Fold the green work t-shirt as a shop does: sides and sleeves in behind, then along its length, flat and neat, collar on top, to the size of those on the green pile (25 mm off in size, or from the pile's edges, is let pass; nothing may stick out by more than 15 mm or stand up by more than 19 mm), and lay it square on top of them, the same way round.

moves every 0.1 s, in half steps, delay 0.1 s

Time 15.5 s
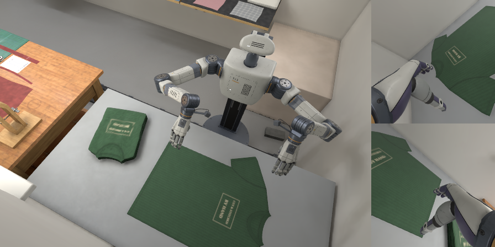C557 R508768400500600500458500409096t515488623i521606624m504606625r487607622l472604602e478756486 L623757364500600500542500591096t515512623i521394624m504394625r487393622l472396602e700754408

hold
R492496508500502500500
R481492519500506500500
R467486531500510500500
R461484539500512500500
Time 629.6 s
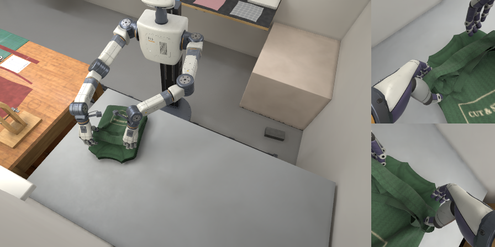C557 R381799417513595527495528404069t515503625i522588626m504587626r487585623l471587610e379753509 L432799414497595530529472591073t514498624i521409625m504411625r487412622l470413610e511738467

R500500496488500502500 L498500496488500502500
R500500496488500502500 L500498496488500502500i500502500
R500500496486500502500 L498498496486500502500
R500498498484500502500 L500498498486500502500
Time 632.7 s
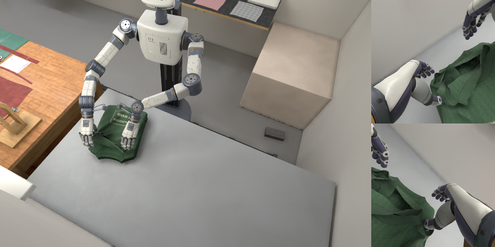C557 R381796411506598482495483402070t515504624i521590626m504590625r487590622l473587610e366768523 L429796408488598485529518594070t515496625i521411625m504411625r488410621l472409609e520735465

R500508490496500500500 L498500484496500500500
R498506488496500500500 L497500482496500500500
R498508488496500500500 L495502482496500500500
R498506486494500502500 L495502482494500502500
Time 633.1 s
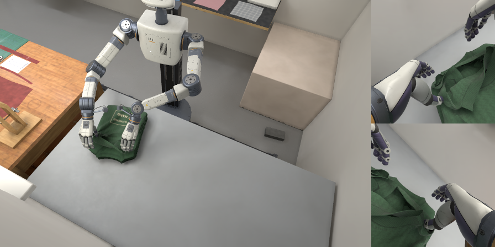C557 R380798408505598480495480402070t515504624i521590626m504590625r487590622l473587610e368769522 L429796405488598483529520594070t515496625i521411625m504411625r488410621l472409609e518736466

R498506486 L495502482494500502500
R498506484494500500500 L495504482494500500500
R498506484494500500500 L495504480496500500500e488498502
R496508484494500502500 L497506480496500500500
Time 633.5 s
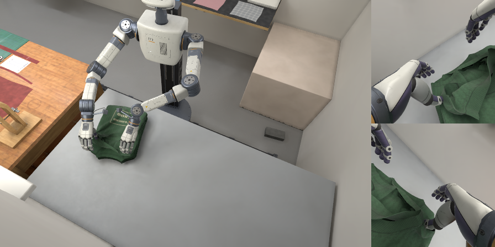C557 R380799405505597476495476403070t515504624i521590626m504590625r487590622l473587610e369769521 L428797401487597479529524593070t515496625i521411625m504411625r488410621l472409609e516737466

R496506484494500502500 L497506478494500502500
R497504482494500500500 L497512482494500502500
R499500480494500500500 L495510480494500500500
R497500482494500502500 L495508480494500500500
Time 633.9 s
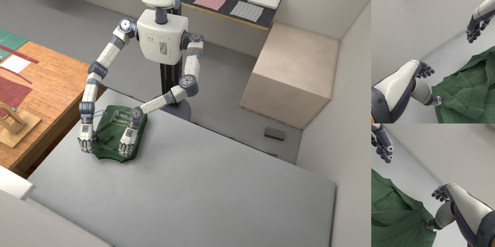C557 R379800401504596472495473404070t515504624i521590626m504590625r487590622l473587610e372768519 L427798397486596475529527592070t515496625i521411625m504411625r488410621l472409609e514739466

R495500482494500502500 L495508480494500502500
R495500482494500500500 L497504478494500502500
R497500482494500500500 L497502478494500502500
R497500482494500502500 L497500478494500500500
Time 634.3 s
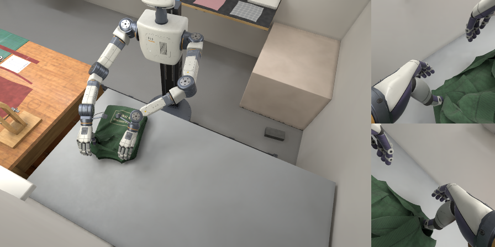C557 R378800397503595469496469405070t515504624i521590626m504590625r487590622l473587610e374768517 L426799393486595472529531591070t515496625i521411625m504411625r488410621l472409609e512741467

R497498480494500502500 L497502478494500500500
R495498480494500500500 L497500478494500500500
R496500484494500500500 L497500480494500502500
R498502490 L498500488
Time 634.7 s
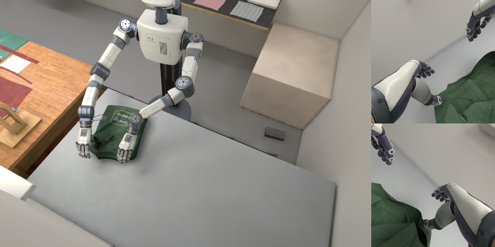C557 R378800393503594465496465406070t515504624i521590626m504590625r487590622l473587610e376766515 L426800388485594468529535589070t515496625i521411625m504411625r488410621l472409609e509743467

R500500496 L500500494
hold
hold
hold
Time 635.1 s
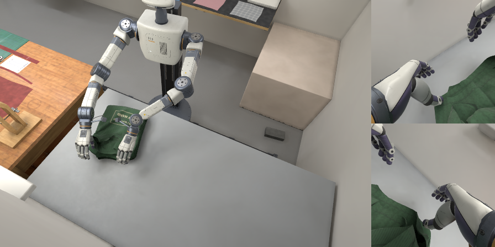C557 R377800393502593464496464407070t515504624i521590626m504590625r487590622l473587610e377766515 L426800387485593467528536589070t515496625i521411625m504411625r488410621l472409609e509743467

hold
L500500500
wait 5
R500490496 L500492498
R498480492 L500482498500498498500
R498474490502500500500 L500476496
R500474492504500500500 L500474498502500498500
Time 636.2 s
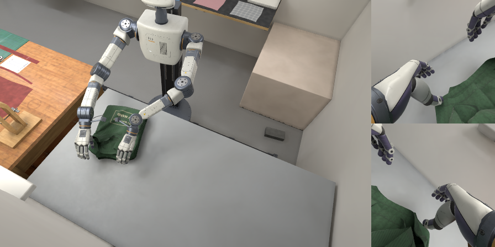C557 R377797392502593464496464407070t515504624i521590626m504590625r487590622l473587610e377764513 L426797386486593467528536589070t515496625i521411625m504411625r488410621l472409609e508741467

R500474494504500500500 L500474498504500500500e500478498
R500472496504500500500 L500472500504500500500
R500472500506502498500 L500472506504500500500
R500468506 L502470512506500498500
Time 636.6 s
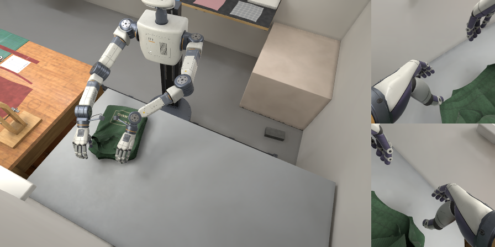C557 R377792391503594467496467406070t515504624i521590626m504590625r487590622l473587610e378760511 L426792386486594469528534590070t515496625i521411625m504411625r488410621l472409609e509737467

R502468516506500500500 L503470520506500498500
R503470524506500500500 L503472524506500498500
R505474528506500500500 L503478528506500500500
R505480530506500498500 L505484528506500500500
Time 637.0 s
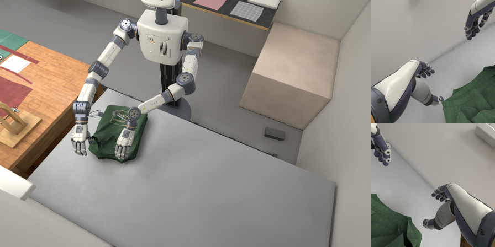C557 R378786394503595470495471405070t515504624i521590626m504590625r487590622l473587610e374760513 L426786391487595473528530591070t515496625i521411625m504411625r488410621l472409609e512733466

R505486532506500498500 L505490532506500500500
R507490532506500498500 L505490534506500498500e514480498
R507492536506498500500 L505492536506500498500
R507492536506498500500e473502523 L505494538506500500500
